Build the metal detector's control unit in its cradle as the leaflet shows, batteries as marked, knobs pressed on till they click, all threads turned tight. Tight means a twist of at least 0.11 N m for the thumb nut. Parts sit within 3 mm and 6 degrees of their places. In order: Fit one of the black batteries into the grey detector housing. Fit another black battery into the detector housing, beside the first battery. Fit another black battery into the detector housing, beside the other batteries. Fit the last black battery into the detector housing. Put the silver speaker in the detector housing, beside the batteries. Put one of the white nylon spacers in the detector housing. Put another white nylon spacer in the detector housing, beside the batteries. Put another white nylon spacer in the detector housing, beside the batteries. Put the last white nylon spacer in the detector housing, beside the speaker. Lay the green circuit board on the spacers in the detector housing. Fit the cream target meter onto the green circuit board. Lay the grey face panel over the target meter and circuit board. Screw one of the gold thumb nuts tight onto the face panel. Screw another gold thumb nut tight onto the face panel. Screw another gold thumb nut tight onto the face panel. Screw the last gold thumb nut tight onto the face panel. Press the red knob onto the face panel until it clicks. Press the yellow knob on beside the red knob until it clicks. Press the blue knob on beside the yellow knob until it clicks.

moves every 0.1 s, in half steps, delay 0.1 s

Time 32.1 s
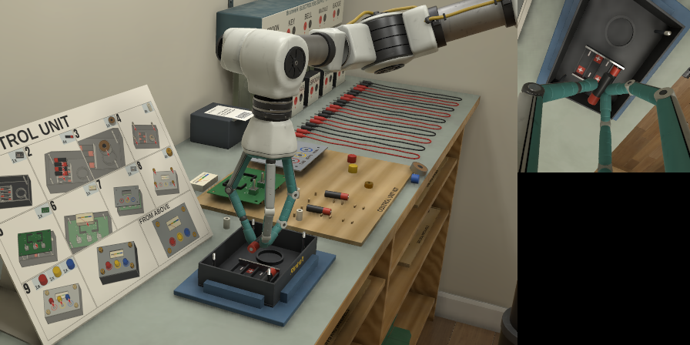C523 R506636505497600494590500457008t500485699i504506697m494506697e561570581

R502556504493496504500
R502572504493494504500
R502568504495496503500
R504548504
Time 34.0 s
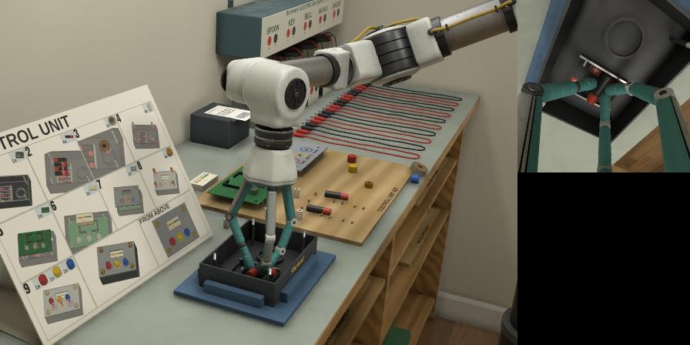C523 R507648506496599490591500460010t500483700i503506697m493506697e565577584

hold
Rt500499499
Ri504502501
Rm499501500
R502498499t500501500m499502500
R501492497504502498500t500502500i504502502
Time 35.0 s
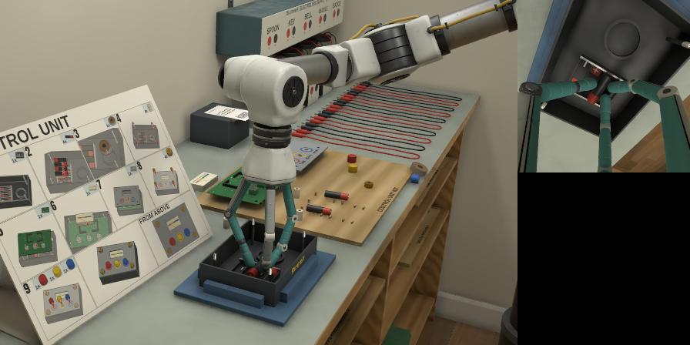C523 R506647506497600493591499459016t500483699i509508698m490508698e563575581

R494490492512502496500t500505500i496497500m503497500
Rt500505500i496498500m504497500
Rt500505500i496497500m504498500
Rt500505500i496497500m504498500
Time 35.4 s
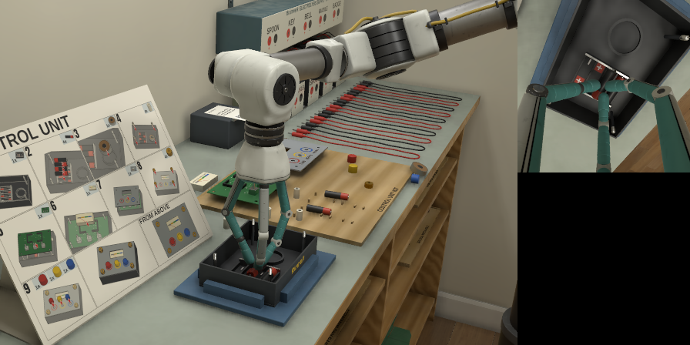C523 R505645505500600500591500458007t500489700i507504700m491505699e560572576

Rt500505500m504498500
R502502499t500505500i497499500m504497500
R502510499t500503499i496498498m503498499
R502518499t500506498i492495497m507496497
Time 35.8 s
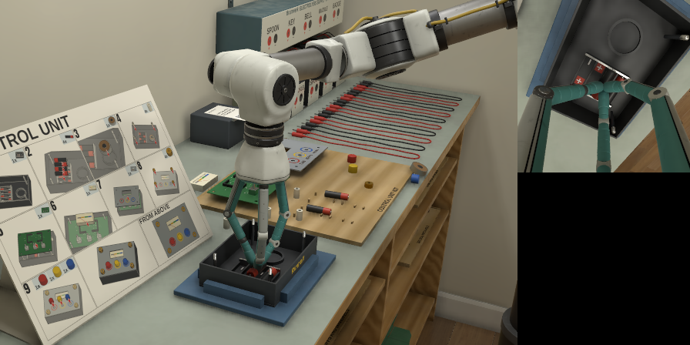C523 R505645505500600500591500458000t500493700i505503700m494503700e560572576

R503524501
R503528501
R501534502
R497536504
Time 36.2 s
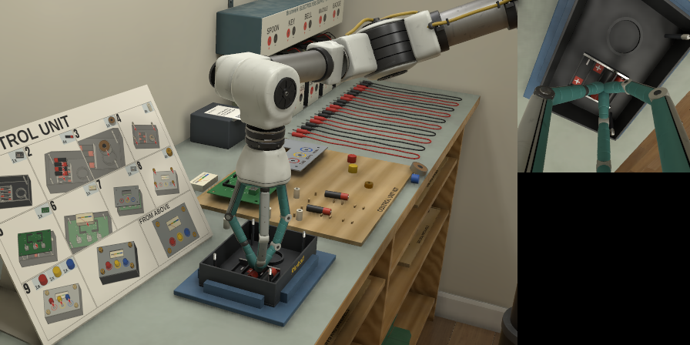C523 R506647505500600500591500458000t500495700i504504700m495504699e561572575

R497534504t500508497i488490495m512492495
R497536504t500514494i480486491m519487491
R497536504t500516493i477484489m522486489
Rm521485490
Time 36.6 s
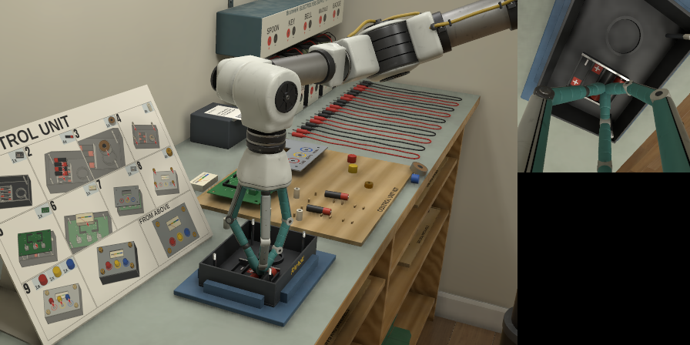C523 R506648505500600499591500458000t500496698i503506699m495505699e561573575

Rt500514495
hold
hold
hold
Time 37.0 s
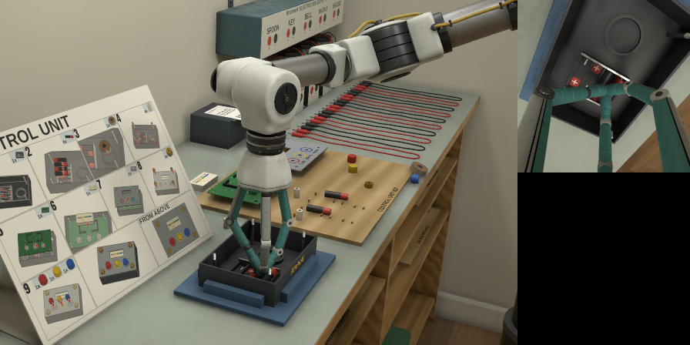C523 R506648505500600499591500458000t500500696i503506699m495506699e561573575

R499510503t500510497i480484490m520485491
R501490502t500502500i489489495m511490495
R505466506502496499500t500492503i502497499m499497499
R510444520500486500500t500491503i505499500m497499500
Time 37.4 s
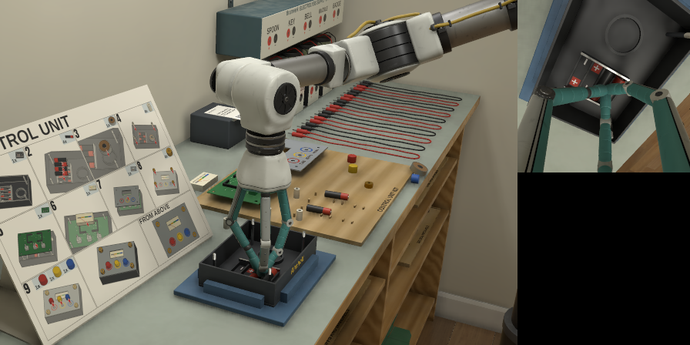C523 R506648505500600499591499458000t500500696i503506700m495506699e561573575

R529434557500460500500t500489502i509503500m493504500
R547438597501432502500t500486500i512507500m489507500
R562452632500412500500t500487500i512507500m488507500
R569466647500400500500t500492500
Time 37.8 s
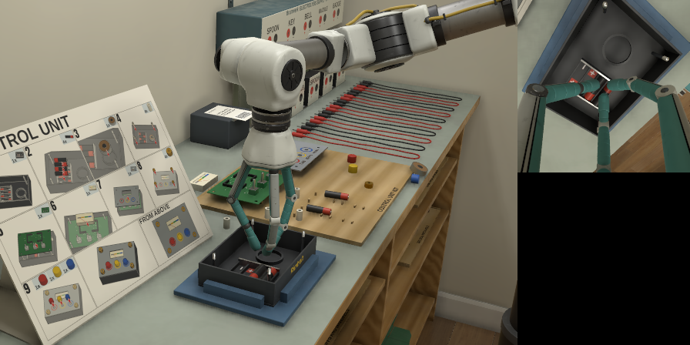C523 R509640512500600500597500474017t500484700i513507699m487508699e562569585

R572484652500396500500
R572498654502394499500e581484643
R572506654501394497500
R570512653501394497500
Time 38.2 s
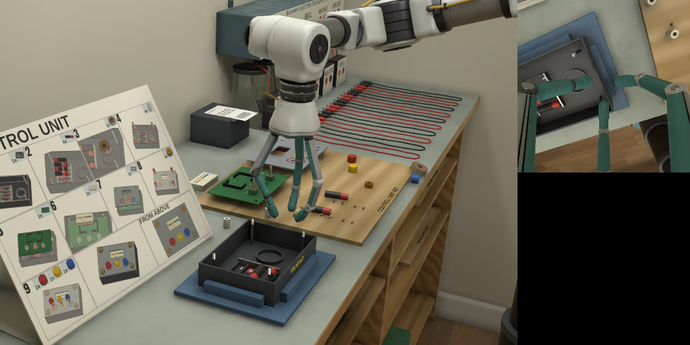C523 R520636537499600500595501530034t500477700i520512699m479512699e572565610

R569514651501394497500
R566518646502398499500
R559516623500414500500
R546514593500434500500
